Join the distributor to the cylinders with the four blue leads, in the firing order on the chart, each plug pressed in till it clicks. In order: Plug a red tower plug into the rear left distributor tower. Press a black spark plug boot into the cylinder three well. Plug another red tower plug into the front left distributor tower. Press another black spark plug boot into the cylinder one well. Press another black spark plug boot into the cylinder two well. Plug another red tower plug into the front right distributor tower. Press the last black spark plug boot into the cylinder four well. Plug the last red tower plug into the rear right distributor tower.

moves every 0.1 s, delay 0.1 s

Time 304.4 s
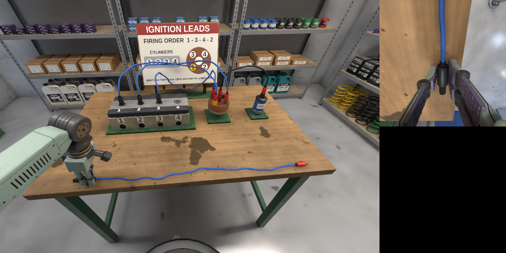C541 R411630332479598498509500400019e409570244 E494542

R505451507501495493500
R509451511501492490500e506471511
R512451515502488488500e507470514
R513451519504485486500e505480516
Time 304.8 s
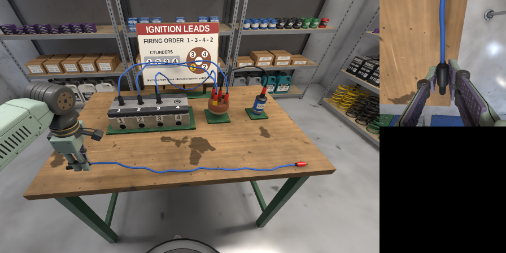C541 R414610335489599498517500401019e411560247 E494542

R514452522505483485500e504486518
R515456524505482487500
R516455527505480488500
R516457529506479489500
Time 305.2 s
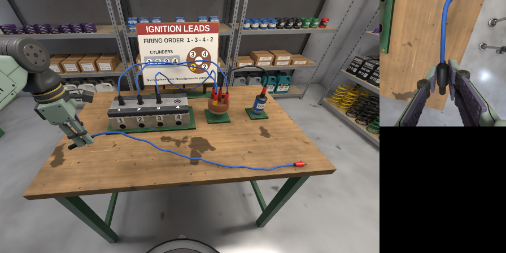C541 R420589344509599504541500409019e413552254 E494542

R515458531507478491500e505491519
R515459531507478492500
R516459532507478493500
R516460532508478494500
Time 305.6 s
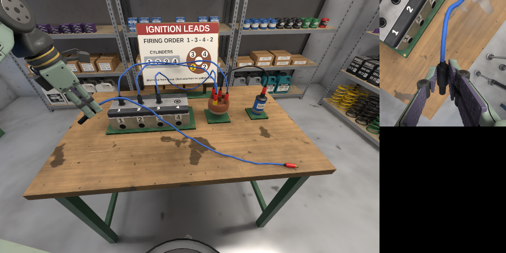C541 R427570357520596518568500427019e416547263 E494542

R517460533509478494500e509488514
R517462533511478494500e505498517
R519463533512479494500e503503519
R522464532514481495500e502504516
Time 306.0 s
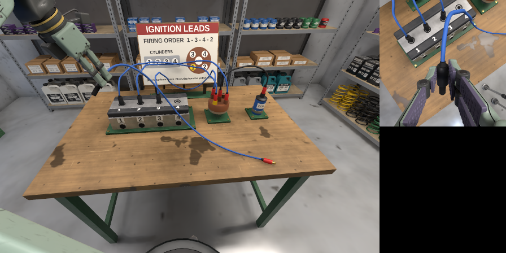C541 R434552372519591537589500454019e420541271 E494542

R525466532516483495500e501506515
R529472529520488494500e497510507
R533479526522492494500e493513498
R538491521523496495500
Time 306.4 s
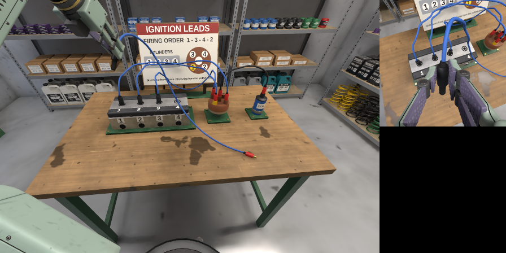C541 R445538386515578561597500477019e421544277 E494542

R544503518522500495500
R545518514516503496500
R543529512510503498500
R538538511507502499500
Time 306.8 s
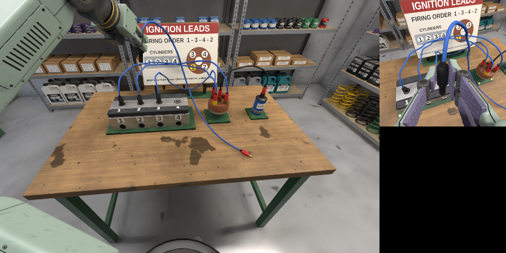C541 R463538394517556581598500479019e417552276 E494542

R532543511506502499500
R524547511506501498500
R518549512507501498500
R513547512509501498500
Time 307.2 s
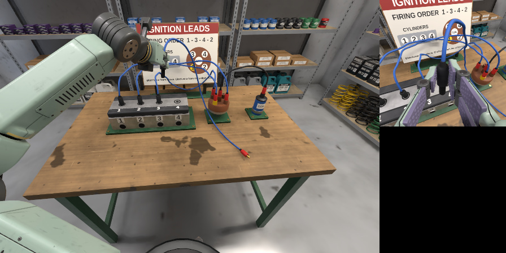C541 R477556399520547586597500477019e415560278 E494542

R509543513511500497500
R506541516511500497500
R505539521511500498500
R505535526510500498500
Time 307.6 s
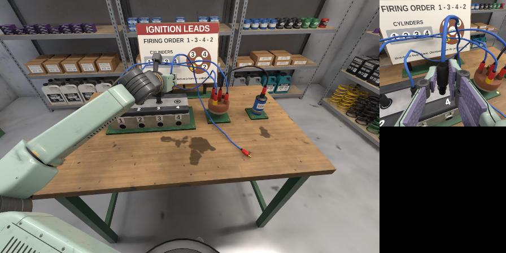C541 R481575405522533592597500477019e413579281 E494542

R505530529508500498500
R505521526
R504512519502499500500
R501505510
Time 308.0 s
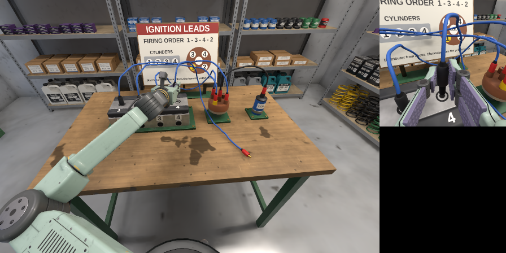C541 R484588417523522595597500476019e418597289 E494542

hold
hold
hold
hold
R501506500
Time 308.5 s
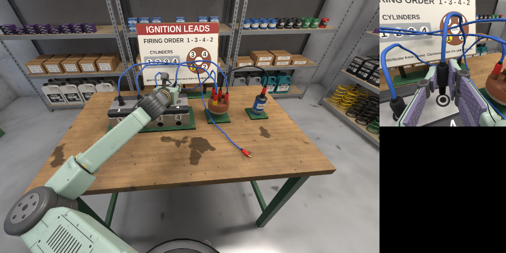C541 R484589420522521595597500477019e419599291 E494542

R501512500500501499500
R501512500
R500510500501500499500e501507498
R500508500e501505499
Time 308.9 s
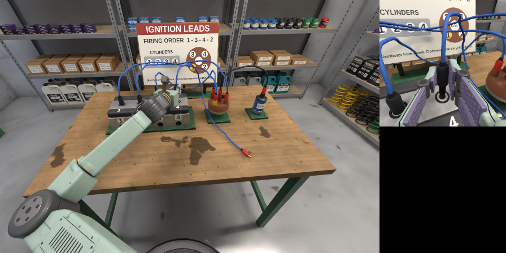C541 R484593420523521595597499476019e419602290 E494542

R500507500500500500500e501506499
R500507500e501506499
R500507500
hold
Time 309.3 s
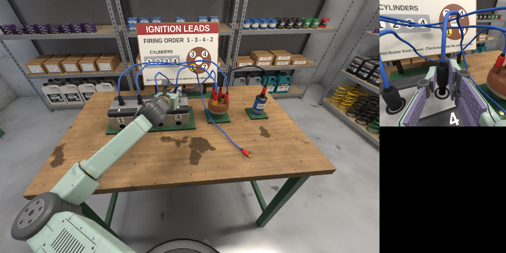C541 R485596420523520595597499477019e420605290 E494542

R500503500
hold
hold
R500505500
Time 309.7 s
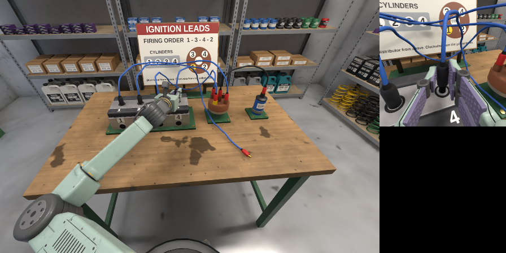C541 R485597420523520595597499477019e420606289 E494542

R500510500499500500500
R500513500
R500516501
R500515501498500500500
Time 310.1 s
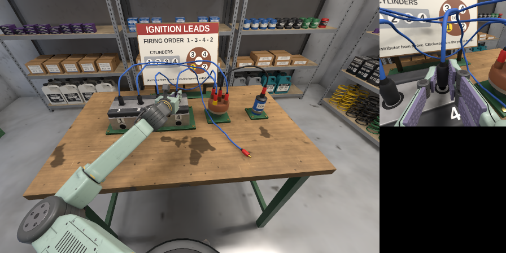C541 R485600420523520595597499477019e420608289 E494542

R501518501
R501516501
hold
hold
